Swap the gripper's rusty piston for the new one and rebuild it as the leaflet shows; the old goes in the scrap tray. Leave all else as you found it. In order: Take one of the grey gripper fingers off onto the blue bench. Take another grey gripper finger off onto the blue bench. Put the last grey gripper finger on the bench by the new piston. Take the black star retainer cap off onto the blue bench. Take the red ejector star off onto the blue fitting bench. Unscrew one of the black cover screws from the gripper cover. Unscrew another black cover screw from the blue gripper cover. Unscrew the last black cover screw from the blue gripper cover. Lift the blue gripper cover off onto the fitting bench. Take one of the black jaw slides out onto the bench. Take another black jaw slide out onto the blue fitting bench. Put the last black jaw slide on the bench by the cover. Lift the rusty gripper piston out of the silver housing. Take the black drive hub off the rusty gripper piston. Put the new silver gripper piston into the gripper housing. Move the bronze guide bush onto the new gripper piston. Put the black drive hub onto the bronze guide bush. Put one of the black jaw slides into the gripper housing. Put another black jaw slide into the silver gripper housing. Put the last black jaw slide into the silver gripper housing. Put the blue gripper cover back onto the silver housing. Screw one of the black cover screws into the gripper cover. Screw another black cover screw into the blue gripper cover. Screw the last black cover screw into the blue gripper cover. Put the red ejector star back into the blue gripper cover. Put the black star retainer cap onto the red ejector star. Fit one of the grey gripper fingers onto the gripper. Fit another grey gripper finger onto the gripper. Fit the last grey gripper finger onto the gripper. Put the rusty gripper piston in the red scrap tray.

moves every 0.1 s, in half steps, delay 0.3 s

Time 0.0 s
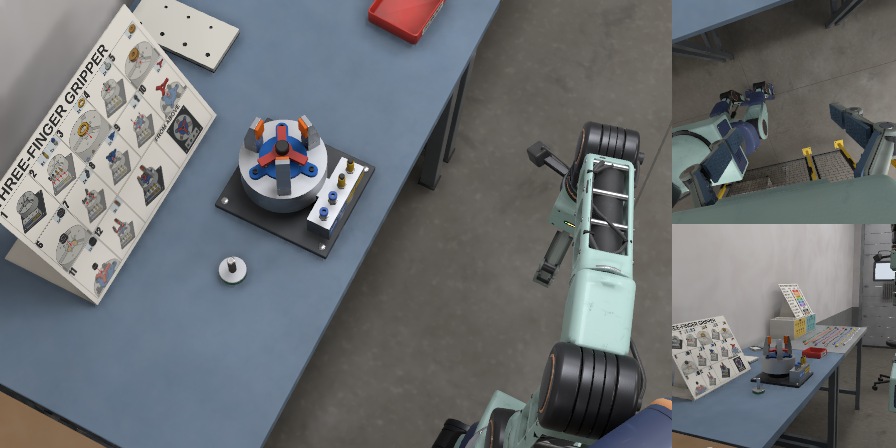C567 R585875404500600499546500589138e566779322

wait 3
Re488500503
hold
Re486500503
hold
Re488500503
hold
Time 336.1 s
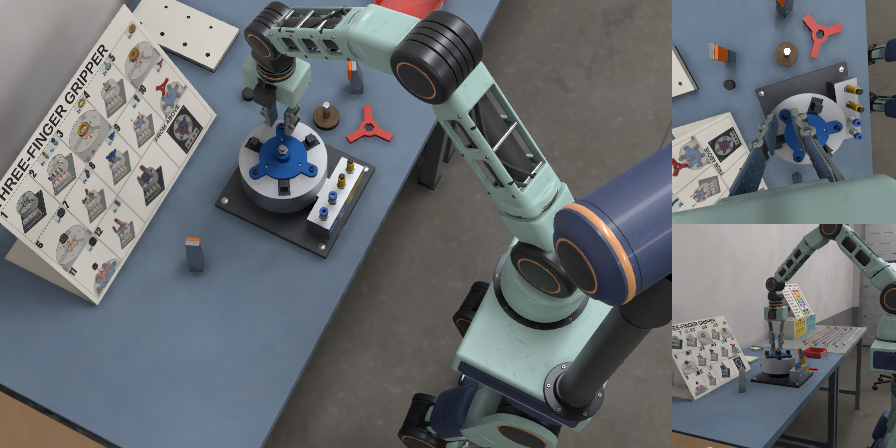C567 R479928481501600500590499456025e533804436

R502500500500390500500
R500500500500392500500
R500500500500392500500e524508532
R500500500500394500500
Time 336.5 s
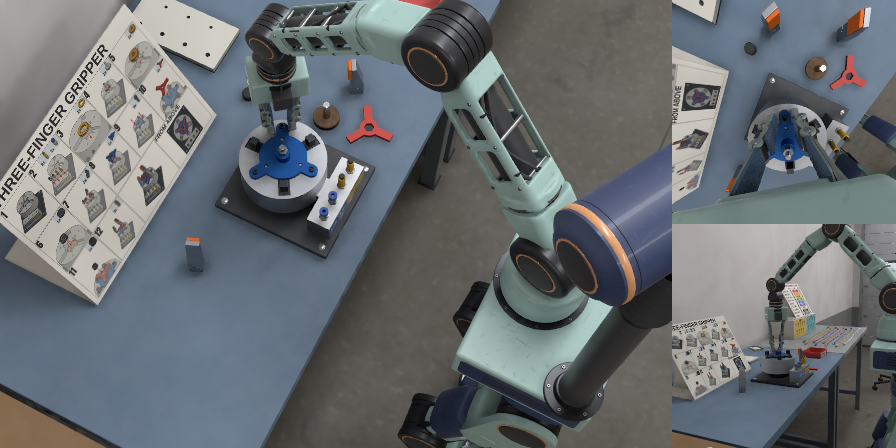C567 R479928480501600501595499531025e537804441

R500500500500392498500
R500500498500392498500
R500500500500392500500
R500500502498394500500
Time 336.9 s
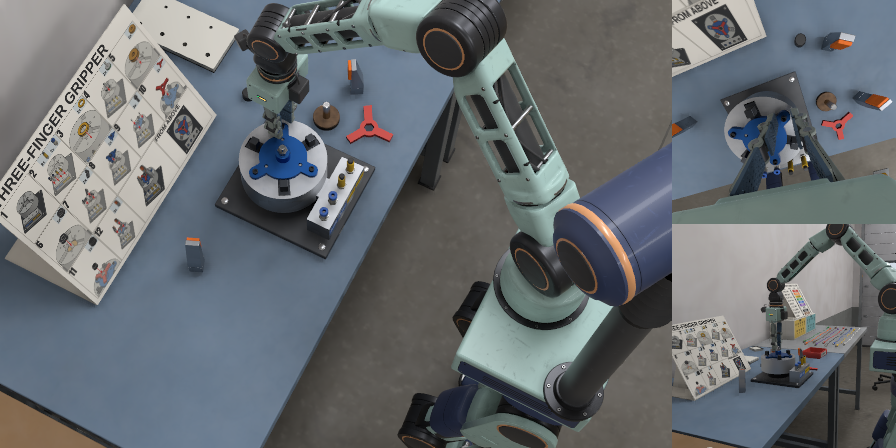C567 R479928480500600501543499590025e542805447

R500500500500392498500
R500502500500392500500e522516531
R500500500500392500500
R502500502500394500500
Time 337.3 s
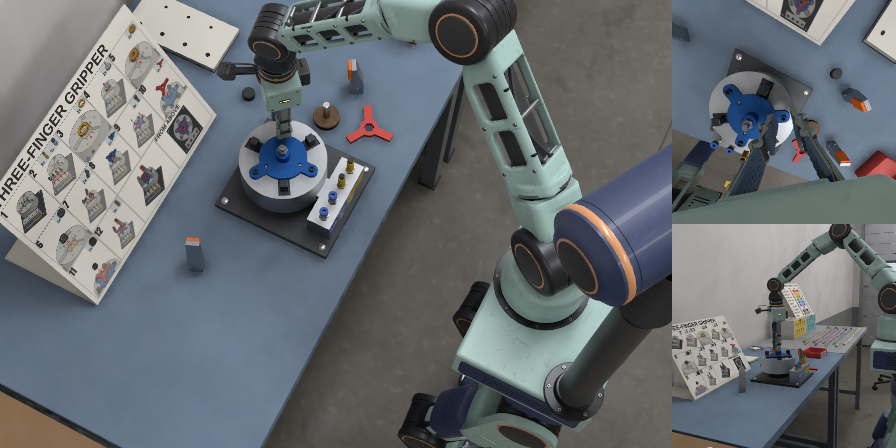C567 R479928480501600500464500593025e546807453

R500500500500390500500
R500500500500392498500e522524531
R500500500500392498500
R498500500500392500500
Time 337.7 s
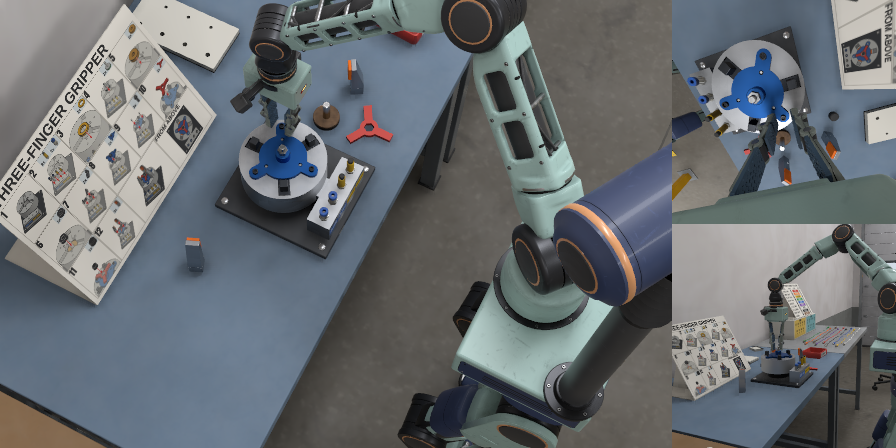C567 R479928480500600500408500539025e550811459

R500500500500392500500
R502502498500400500500
R500500500498438500500
R500500500498476500500
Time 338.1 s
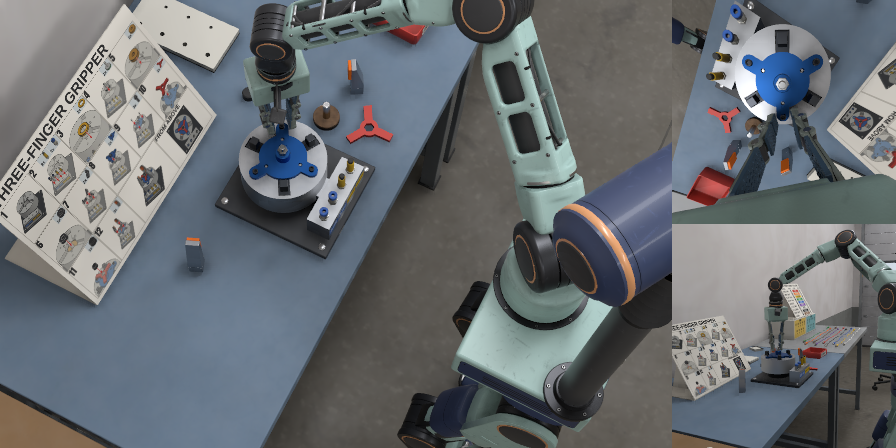C567 R479928480500600501409500459025e554815465

hold
hold
R500500500500502500475
hold
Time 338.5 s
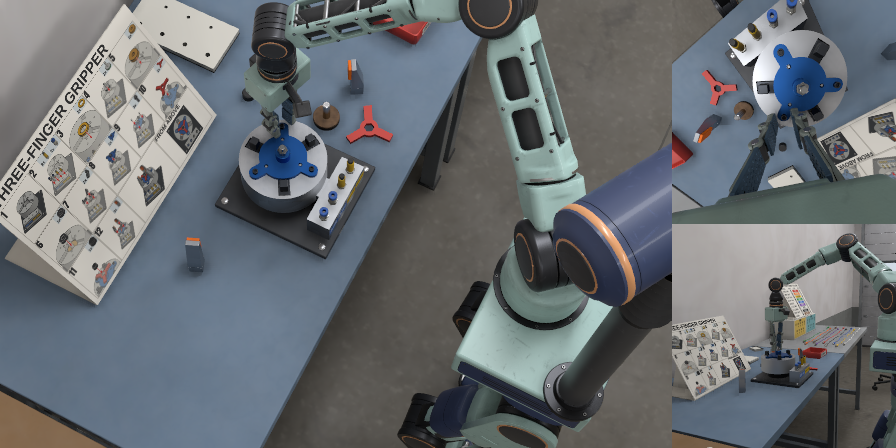C567 R479928480500600500431500428025e557819468

hold
hold
R500500500
hold
R500500500500506500500
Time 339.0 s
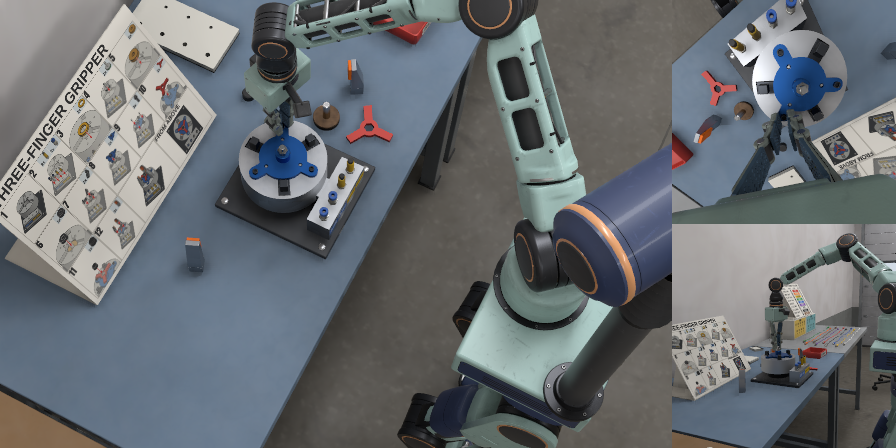C567 R479928480500600500430500429009e557819468

R500500500500544500500
R500500500500584500500e485484483
R500502498502602498500
R500502498500606498500
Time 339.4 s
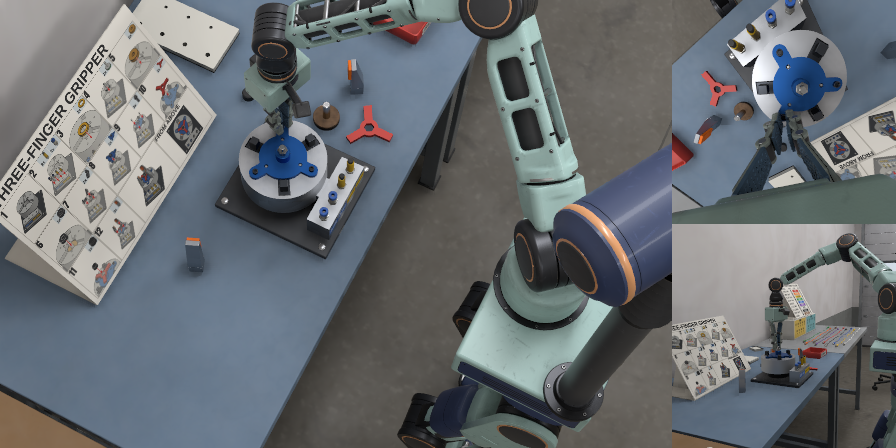C567 R479928480500600500429500430009e556818468

R498500500500608500500
R498500500500608500500
R498500498502608500500e480482475
R498500498502608500500
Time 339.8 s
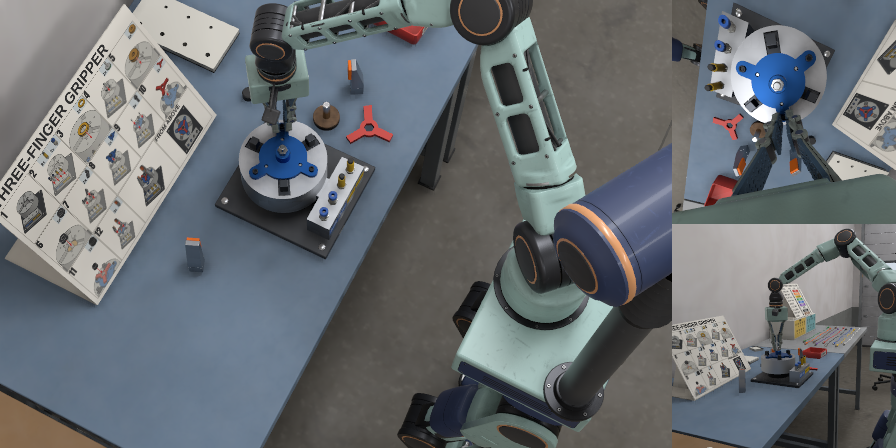C567 R479928480501600500400501493008e553814463

R498500500500608500500
R498500500500606500500
R498500500502606500500
R498500500502606500500
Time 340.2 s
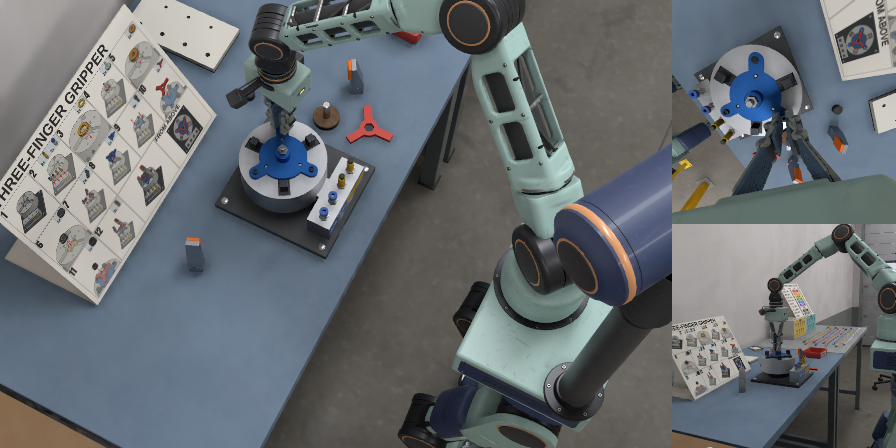C567 R479928480501600500426500567008e549810458

R498500500502606502500
R498500500502608502500
R498500500500608500500
R498500500500608500500e481496479
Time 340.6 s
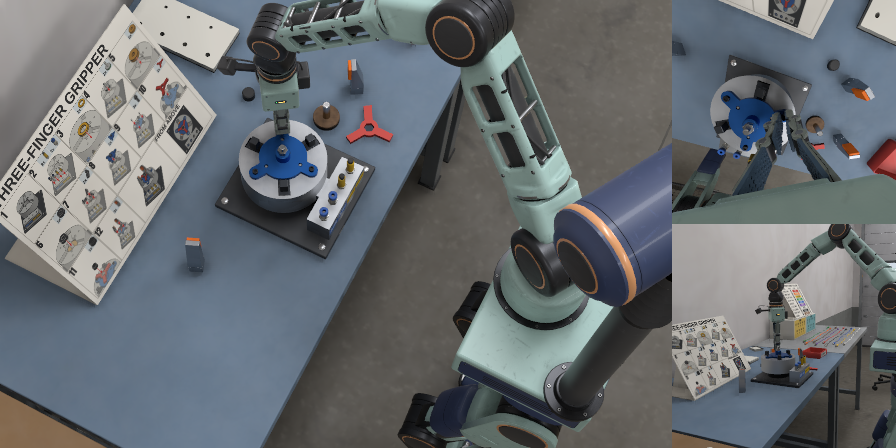C567 R479928480501600500496500600008e544807451

R498500500502606500500
R498500500502606500500
R498500502500608500500
R498500502500606502500
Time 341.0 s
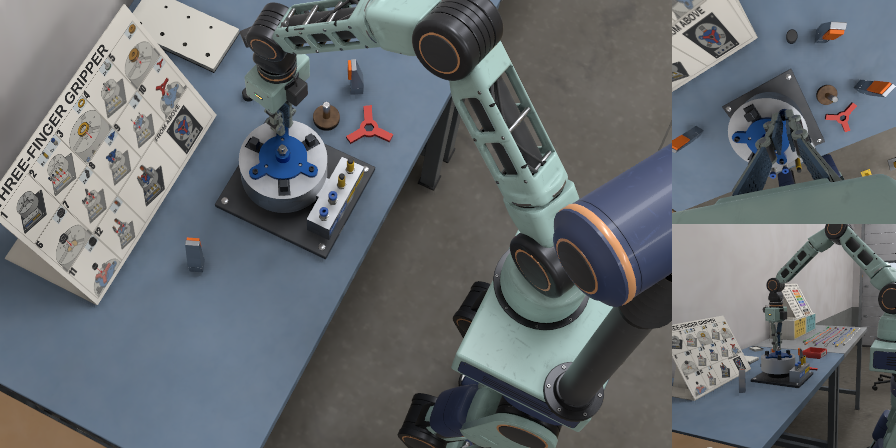C567 R479928480501600500570499571008e540805445

R498500502502608500500
R498500502502608500500
R498500502502608500500
R500500502502606500500
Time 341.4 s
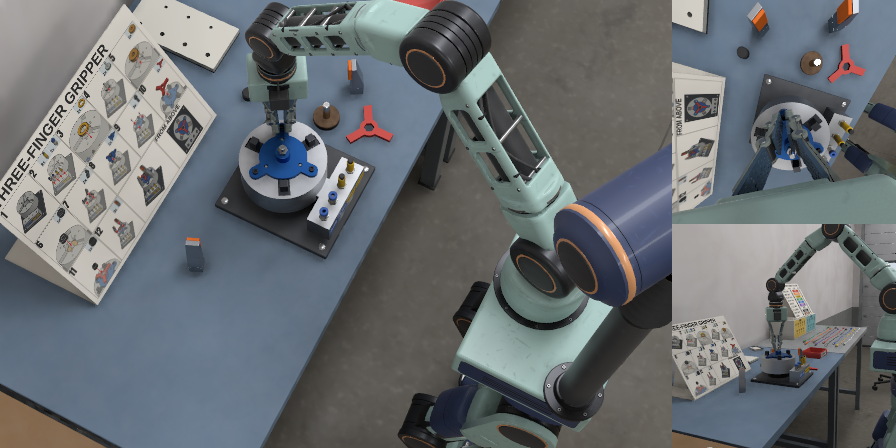C567 R479928480501600499600499499008e535804440

R500500502502606500500e482500477
R500500500502600500514
R500500500502564500508
R500502500
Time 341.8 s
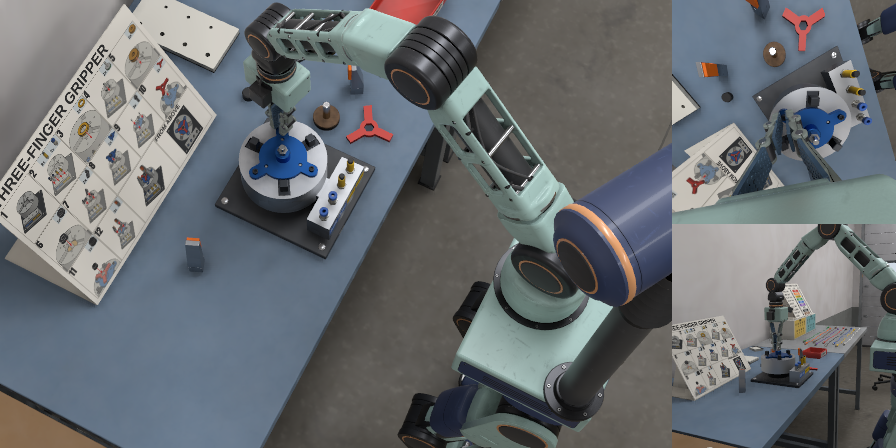C567 R479928480501600500569499427008e531804434

hold
R502500500500492500500
R500500500500454500500
R500500500500414500500
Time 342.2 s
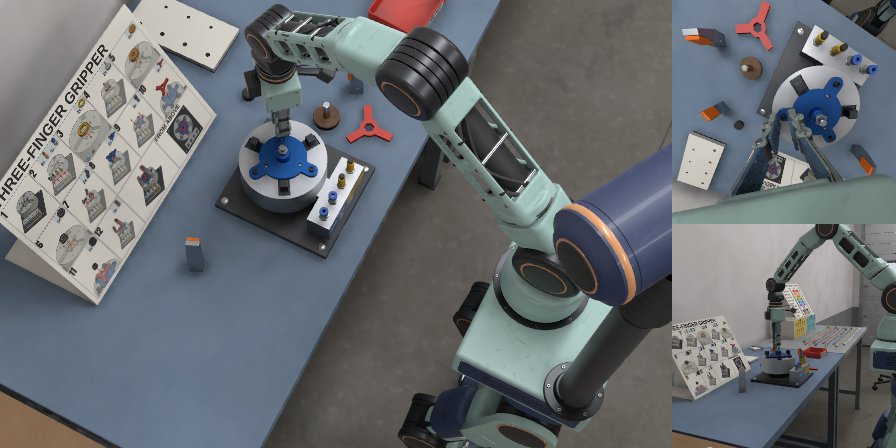C567 R479928480501600501527500404016e528804431

R500500500500396500500
R502500500500394498500
R500500500500394498500
R500500500498394500500e524502532
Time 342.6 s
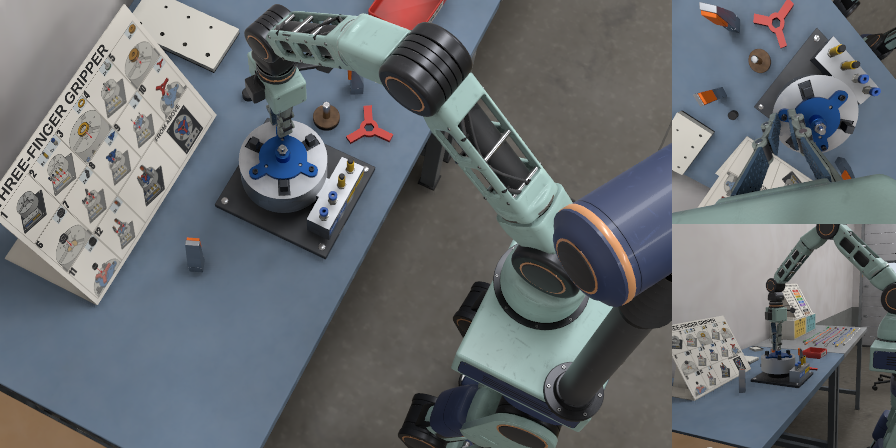C567 R479928480501600501557500418016e530804433

R500500500498394500500
R500500502500394500500
R500500500500394500500
R500500500500392500500
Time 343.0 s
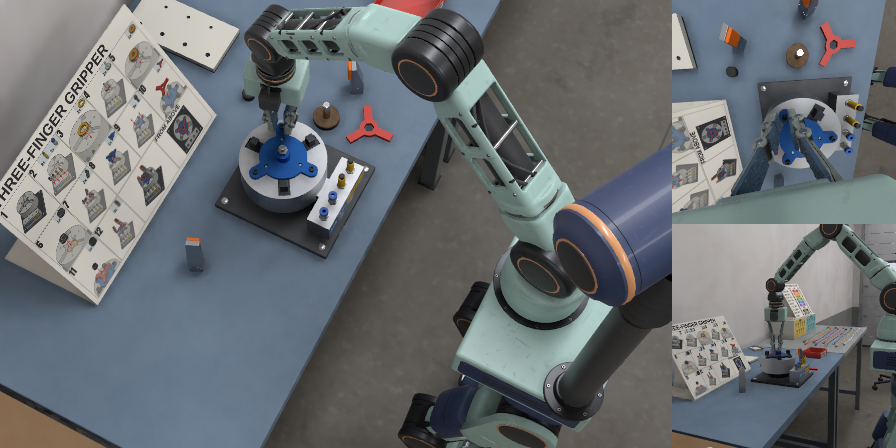C567 R479928480501600500599499484016e534804439

R500500500500390500500
R500500500500392498500e524510532
R500500500500392498500
R500500500498394500500
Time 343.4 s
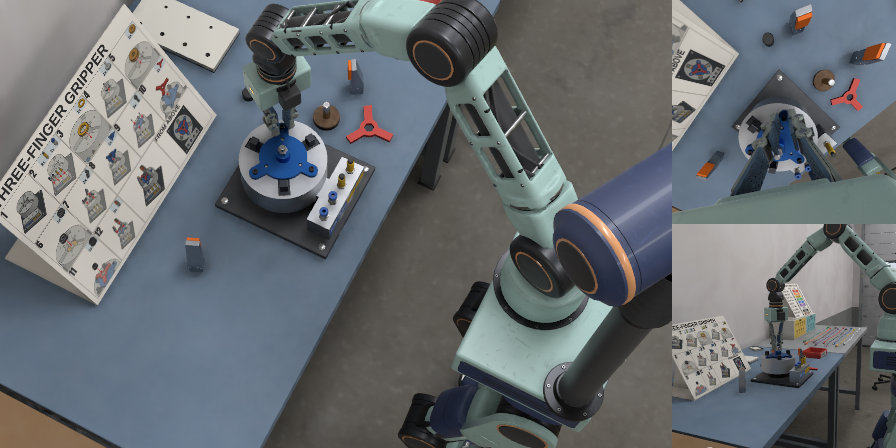C567 R479928480501600501580499560016e539804444

R500500500498392500500
R500500500500392500500
R500500500500392500500
R500502498500392498500
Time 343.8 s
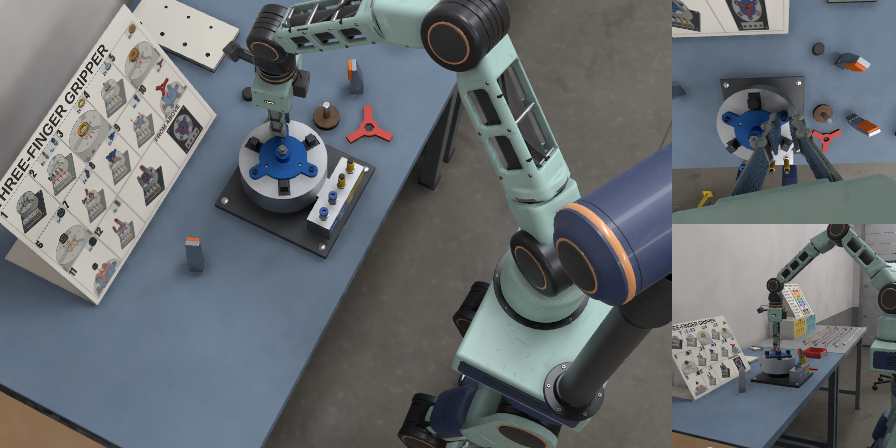C567 R479928480501600500513500599016e544806450

R500500500500392500500
R500500500500392500500e524520532
R500500502500394500500
R500500500500394498500
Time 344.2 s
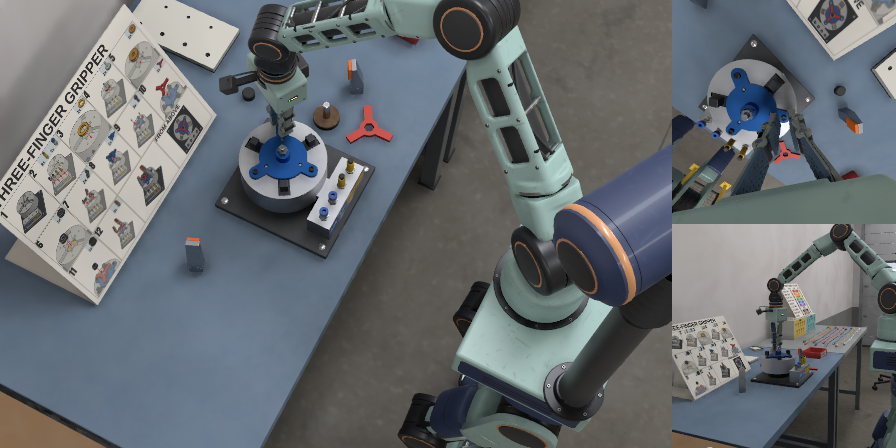C567 R479928480501600500437500578016e548809456

R500500500500392498500
R500500500498392500500
R500500500498392500500
R500502500500402500500
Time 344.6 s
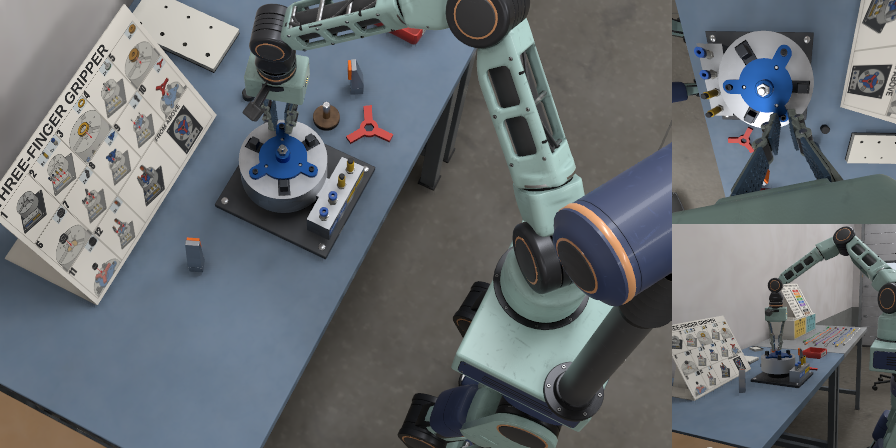C567 R479928480501600501400501509016e552813462

R500502500500438500500
R500500500
hold
hold
